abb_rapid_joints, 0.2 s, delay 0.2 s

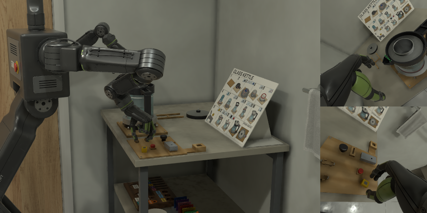R joints 89 40 -125 133 36 -91 137, 366 -192 61, -1 1 -100, 85 -53 -1, 32, tips 15 23 124, 23 71 125, 7 71 125, -10 40 66, -22 39 60. L joints 48 50 -24 110 61 -92 15, 498 273 249, -2 2 -100, -94 35 3, 82, tips 15 2 125, 24 -96 125, 6 -95 126, -10 -40 66, -21 -39 59. Torso joints 454. Base. Camera -401 -1772 623, 46 86 -24, 88 -47 0
T_ROB_R: MoveAbsJ [89.0,40.4,-125.4,132.9,36.5,-90.6,136.7], vmax, fine, tool0;
T_ROB_R: g_MoveTo 32.5;
T_ROB_R: Set_thumb [14.9,23.0,124.4];
T_ROB_R: Set_index [23.4,70.5,125.1];
T_ROB_R: Set_middle [6.7,70.5,125.2];
T_ROB_R: Set_ring [-9.6,40.2,65.8];
T_ROB_R: Set_little [-21.7,39.4,59.5];
T_ROB_L: MoveAbsJ [48.2,50.0,-24.1,110.2,61.4,-92.1,14.7], vmax, fine, tool0;
T_ROB_L: g_MoveTo 82.3;
T_ROB_L: Set_thumb [15.3,1.8,124.7];
T_ROB_L: Set_index [23.8,-95.7,125.4];
T_ROB_L: Set_middle [6.3,-95.3,125.6];
T_ROB_L: Set_ring [-9.7,-40.0,65.8];
T_ROB_L: Set_little [-21.1,-39.4,59.5];
Set_torso [453.8];
Set_base [0.0,0.0,0.0];

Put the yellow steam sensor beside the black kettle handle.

T_ROB_R: MoveAbsJ [88.4,41.1,-126.3,132.9,35.1,-90.3,137.2], vmax, fine, tool0;
T_ROB_R: g_MoveTo 32.7;
T_ROB_R: Set_thumb [14.9,22.4,124.1];
T_ROB_R: Set_index [23.7,70.9,125.2];
T_ROB_R: Set_middle [7.0,71.2,125.2];
T_ROB_R: Set_ring [-9.6,40.4,66.3];
T_ROB_R: Set_little [-21.5,39.0,59.5];
T_ROB_L: MoveAbsJ [48.3,49.9,-24.1,110.2,61.4,-92.3,14.7], vmax, fine, tool0;
T_ROB_L: g_MoveTo 82.1;
T_ROB_L: Set_thumb [15.4,1.6,124.7];
T_ROB_L: Set_index [23.8,-95.8,125.4];
T_ROB_L: Set_middle [6.3,-95.1,125.6];
T_ROB_L: Set_ring [-9.8,-39.9,65.7];
T_ROB_L: Set_little [-20.9,-39.5,59.5];
Set_base [-0.1,-0.1,0.0];
